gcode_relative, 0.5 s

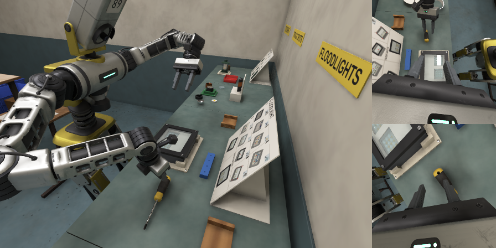R 395 -194 79, -1 42 -91, 91 -37 -18, 46. L 389 74 296, -8 -67 -74, -97 22 -10, 50. Base. Camera 613 -647 566, -23 83 -50, 96 28 4

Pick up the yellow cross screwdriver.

T1 G91 G1 X15.8 Y-20.9 Z-2.3 A2.7 B-8.8 C16.4 S46.0
T2 G91 G1 X-0.1 Y-0.5 Z0.7 A-0.4 B0.4 C0.6 S49.8
